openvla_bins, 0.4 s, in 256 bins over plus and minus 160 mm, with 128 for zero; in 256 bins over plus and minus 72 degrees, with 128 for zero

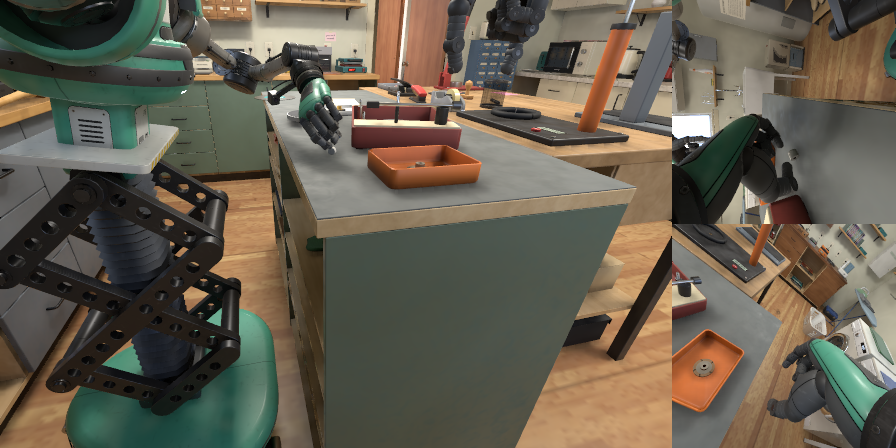R 172 -190 390, -3 88 47, 97 -8 21, 35, tips 15 12 124, 15 81 126, 6 43 74, -10 40 66, -21 39 60. L 0 -157 681, 60 77 21, 28 -45 85, 14, tips 18 -27 106, 17 -67 107, 7 -44 72, -10 -40 64, -22 -39 57. Base. Camera 1057, 1 -88 -47

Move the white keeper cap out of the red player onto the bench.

128 128 128 128 128 128 93 128 128 128 128 128 128 128 128 128 128 128 128 128 128 128 128 121 124 128 128 128 37 128 128 128 128 128 128 128 128 128 128 128 130 129 128 130 128 128 128
